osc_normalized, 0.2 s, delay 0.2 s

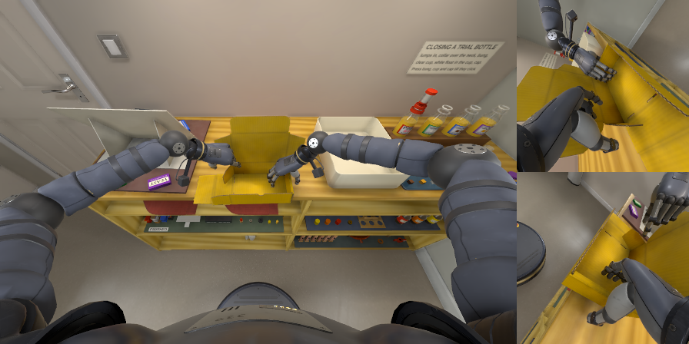R 535 -106 871, 0 -9 -100, -1 100 -9, 81, tips 14 -2 124, 21 95 126, 4 95 125, -13 96 122, -28 96 107. L 559 119 947, 41 -4 -91, -2 100 -5, 53, tips 15 0 125, 15 -93 126, 7 -43 74, -10 -40 66, -22 -39 59. Base. Head 0 52. Camera 126 0 1461, 62 0 -78, 0 -100 0

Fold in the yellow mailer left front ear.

[-0.003, -0.003, -0.069, 0.000, 0.000, 0.000, -0.70, 0.000, 0.000, 0.000, 0.000, 0.000, 0.000, 0.000, 0.000, 0.000, 0.000, 0.000, 0.000, 0.000, 0.000, 0.000, -0.001, -0.005, -0.131, 0.007, -0.009, -0.018, -0.10, 0.000, 0.000, 0.000, 0.000, 0.000, 0.000, 0.000, 0.000, 0.000, 0.000, 0.000, 0.000, 0.000, 0.000, 0.000, 0.000, 0.000, 0.000, 0.000, 0.000]
